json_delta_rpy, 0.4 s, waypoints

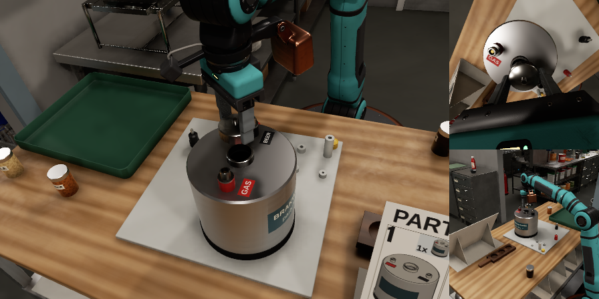R 759 23 272, 0 0 -100, -42 -91 0, 59. Base. Camera 1112 296 652, -54 -47 -70, -57 82 -11

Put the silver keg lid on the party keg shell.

{"arm": {"position": {"x": 6.4, "y": 7.2, "z": -29.7}, "rotation": {"roll": 0.0, "pitch": 0.0, "yaw": 8.0}, "grip": 0.44}}
